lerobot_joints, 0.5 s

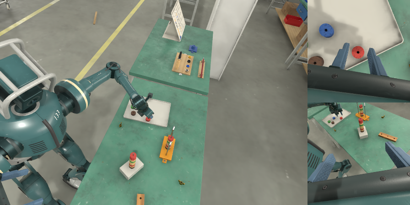R joints 49 68 6 128 -53 83 -7, 303 -199 354, 29 81 -50, 95 -31 4, 110. L joints -36 83 32 122 -126 95 100, 350 512 54, 14 47 -87, 96 -29 0, 41. Torso joints 259. Base. Camera 683 -264 1045, -26 64 -72, 86 50 14
{"right_j1.pos": 49.3, "right_j2.pos": 67.7, "right_j3.pos": 6.1, "right_j4.pos": 128.5, "right_j5.pos": -52.7, "right_j6.pos": 83.0, "right_j7.pos": -6.6, "right_grip.pos": 100, "left_j1.pos": -36.1, "left_j2.pos": 82.7, "left_j3.pos": 31.9, "left_j4.pos": 122.1, "left_j5.pos": -126.3, "left_j6.pos": 95.0, "left_j7.pos": 100.3, "left_grip.pos": 37, "t1.pos": 259.4, "forward.pos": 0.0, "left.pos": 0.0, "turn_left.pos": 0.0}

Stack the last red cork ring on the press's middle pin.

{"right_j1.pos": 49.3, "right_j2.pos": 67.7, "right_j3.pos": 6.1, "right_j4.pos": 128.5, "right_j5.pos": -52.7, "right_j6.pos": 83.0, "right_j7.pos": -6.6, "right_grip.pos": 100, "left_j1.pos": -37.2, "left_j2.pos": 83.7, "left_j3.pos": 28.9, "left_j4.pos": 121.5, "left_j5.pos": -127.6, "left_j6.pos": 91.8, "left_j7.pos": 102.5, "left_grip.pos": 37, "t1.pos": 259.4, "forward.pos": 0.0, "left.pos": 0.0, "turn_left.pos": 0.0}
